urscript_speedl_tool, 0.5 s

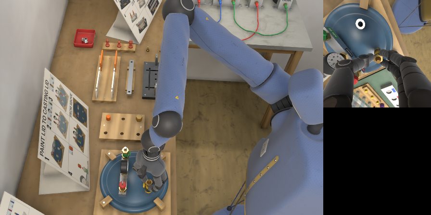R 43 1280 700, 0 100 0, 83 0 -56, 14, tips 0 -19 175, 15 15 177, -15 19 178. Base. Camera 1389, 5 77 64, 100 -7 0

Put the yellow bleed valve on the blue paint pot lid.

speedl(in_tool([0.003, 0.004, -0.001, 0.00, 0.00, 1.83]), a=5)
rq_move(255)
set_thumb([0.000, 0.000, 0.000])
set_index([0.000, 0.003, 0.002])
set_middle([0.000, -0.002, -0.002])
set_base([0.000, 0.000, 0.000])
